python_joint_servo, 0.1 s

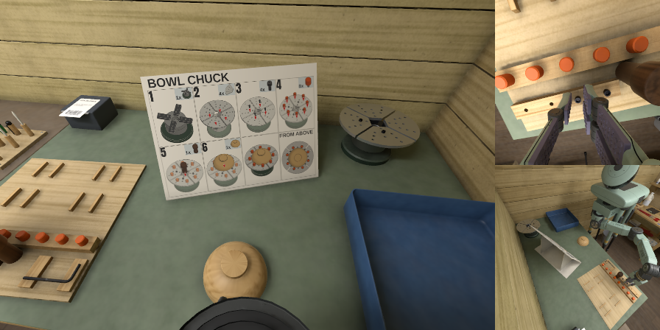R joints -107 100 85 75 81 98 53, 443 563 892, 0 0 -100, -37 -93 0, 17. Torso joints 599. Base. Head -2 45. Camera 237 -3 1331, 71 -2 -71, -3 -100 0
arm.servo_j([-1.866, 1.753, 1.482, 1.304, 1.419, 1.703, 0.923])
arm.gripper.move(0.017)
torso.move(0.599)
base.move(0.000, 0.000, 0.000)
head.move(-0.035, 0.785)

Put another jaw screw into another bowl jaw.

arm.servo_j([-1.872, 1.748, 1.479, 1.309, 1.419, 1.697, 0.922])
arm.gripper.move(0.000)
head.move(-0.037, 0.786)
